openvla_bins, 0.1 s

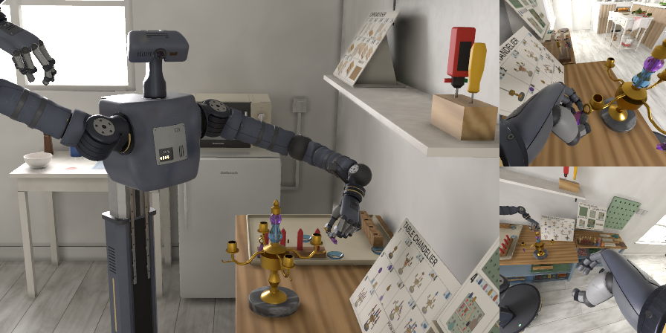R -477 -203 1273, 15 83 54, 89 13 -45, 38, tips 15 21 124, 24 73 125, 7 73 125, -10 40 66, -22 39 59. L 232 206 1665, -58 80 16, -15 -30 94, 1, tips 18 -34 107, 19 -56 108, 7 -44 68, -10 -42 60, -22 -40 54. Base. Camera 829, 1 -96 -26

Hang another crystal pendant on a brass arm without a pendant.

128 128 128 128 128 128 100 128 128 128 128 128 128 128 128 128 128 128 128 128 128 128 129 140 127 126 125 142 0 128 128 128 128 128 128 128 128 128 128 128 128 128 128 128 128 128 128
